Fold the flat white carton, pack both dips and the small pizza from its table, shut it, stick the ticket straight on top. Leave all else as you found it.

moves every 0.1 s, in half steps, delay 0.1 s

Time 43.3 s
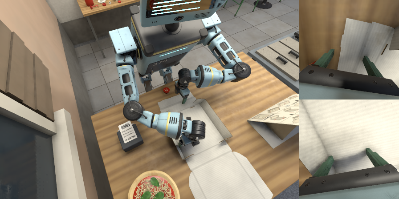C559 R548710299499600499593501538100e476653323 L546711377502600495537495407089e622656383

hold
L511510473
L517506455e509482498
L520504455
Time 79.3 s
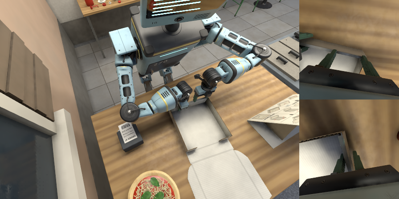C559 R539708354500600499468500595026e470656323 L575696364501600499595500531076e644639399

hold
hold
R499478498 L503498503
R496438498 L500478503
R491414495 L493462498
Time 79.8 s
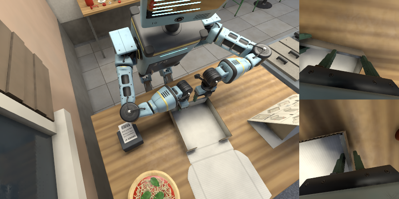C559 R539702354500600499468501595026e470654322 L575694365500600500595500531076e645638399

R485414491e492446484 L482458497
R475432479500514497540e472448484 L480470498
R460458463498540494540e441466489
R445480452496558493540 L497498500
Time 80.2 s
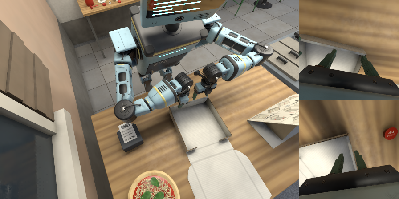C559 R533687349502600498482502598048e464644318 L572688364500600500595500531076e643635397

R439492444495564491532
R435498443495564491500 L477500498494510499504
R432500442495564491500 L438498494486530499500
R430498441495562491500 L401498490480544498500e440496433
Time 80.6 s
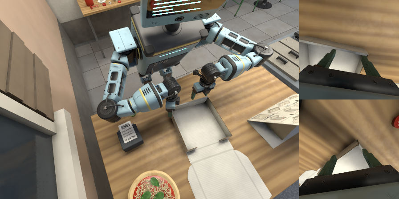C559 R520686337507599492530506595080e443644320 L566688364500600495598501521080e639635392

R430498441495562491500 L383502490477548498500e418498422
R432500439494562489500 L376506491476548499500e405502425
R433498441494564489500 L374506492476548499500e400504432
R432498442495564491500 L401504493482538500500e422502453
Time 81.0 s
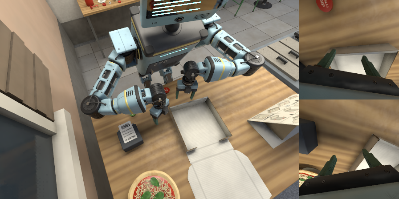C559 R505685324509598484570505571080e425642326 L540688361497598478599500485080e620635376

R430498441495562491500 L453502497491518502500
R430498441495562491500 L490500498
R432498442495562491500
R445498455495548494500 L501500502500500500500
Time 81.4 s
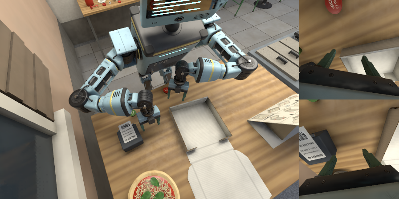C559 R490685312507597477595501531080e411640334 L534689361494597475597500477080e615635373

R472500479497524497500
hold
L502502499
hold
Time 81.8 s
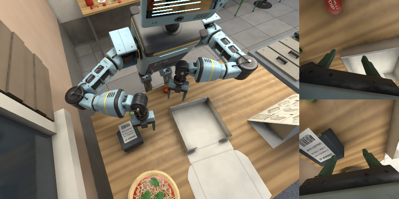C559 R487685309505597475598500520080e409640336 L534689361494597475597500477080e615635373

R500500500
Re497492500
L500498500
hold
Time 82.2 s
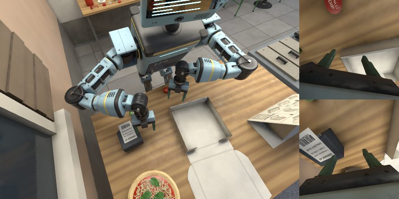C559 R487685309505597475598500521080e409639336 L534689361494597475597500477080e615635373

hold
hold
B496501497
B486506489
B472513479
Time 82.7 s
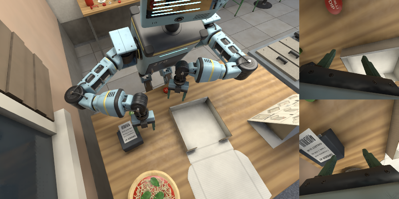C559 R485685311505597475598500520080e408639339 L533689362494597475597500476080e614635375

B460519469
B452523462
B450524460
B452522463
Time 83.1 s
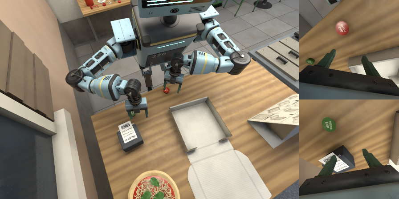C559 R473685337502597474600500509080e399639372 L526689383491597476594500466080e608635385

B460519469
B472513477
R501502494500500500500 B486507488
hold
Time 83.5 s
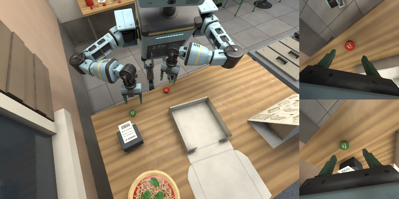C559 R467684355501596474600500502080e395639395 L523688397489596476591500459080e605635393

hold
hold
hold
hold
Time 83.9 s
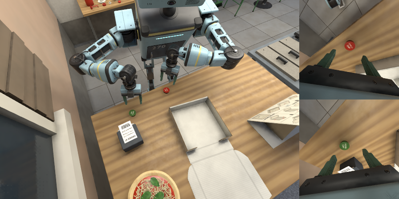C559 R467685353501597474600500502080e396639394 L523689396489597476591500459080e605635393

hold
hold
R480514485
R464526472
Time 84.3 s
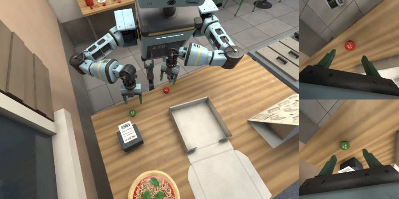C559 R466686352501597474600500502080e395639395 L523689396489597476591500459080e605635393

R471522477
hold
hold
hold
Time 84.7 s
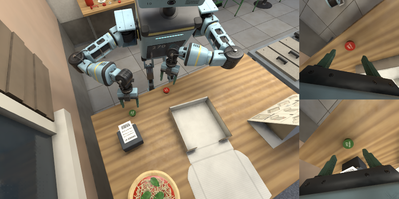C559 R462689350501597474600500502080e393639397 L523689396489597476591500459080e605635393

hold
R500528497 L498528491
R502556493 L496554483
R502568490 L495566478
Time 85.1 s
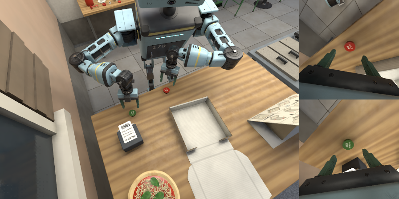C559 R462694349501597474600500502080e394642398 L523694394490597476591500459080e605639394

R502564490 L495564481
R501564492 L494564487
R499560493 L497560490e497528505
R500538497 L499538496
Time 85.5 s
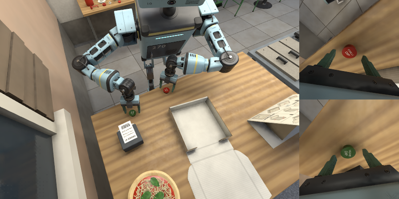C559 R463708347501597474600500502080e395647397 L522708391490597476591500459080e604646395

hold
hold
R500498500500500500460 L500498500500500500460
hold
